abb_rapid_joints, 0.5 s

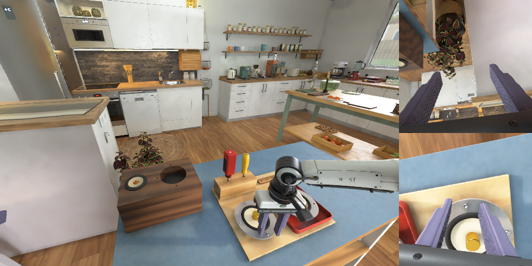R joints 68 91 -89 123 -101 73 -116, 310 -411 66, 0 0 -100, 50 86 0, 45. L joints 130 70 -124 128 -116 50 -125, 536 245 307, 74 -20 -64, 26 97 0, 80. Torso joints 398. Base. Camera 149 -46 598, 77 -45 -45, -50 -87 0
T_ROB_R: MoveAbsJ [68.0,91.4,-88.6,123.0,-101.0,72.5,-116.4], vmax, fine, tool0;
T_ROB_R: g_MoveTo 45.2;
T_ROB_L: MoveAbsJ [129.9,69.5,-123.9,127.6,-115.8,49.6,-125.3], vmax, fine, tool0;
T_ROB_L: g_MoveTo 79.9;
Set_torso [398.2];
Set_base [0.0,0.0,0.0];

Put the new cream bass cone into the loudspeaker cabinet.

T_ROB_R: MoveAbsJ [73.3,84.9,-83.6,113.9,-95.4,81.2,-120.5], vmax, fine, tool0;
T_ROB_L: MoveAbsJ [129.7,69.6,-124.0,127.7,-116.2,49.4,-125.1], vmax, fine, tool0;
Set_torso [400.1];
Set_base [0.1,0.0,0.0];
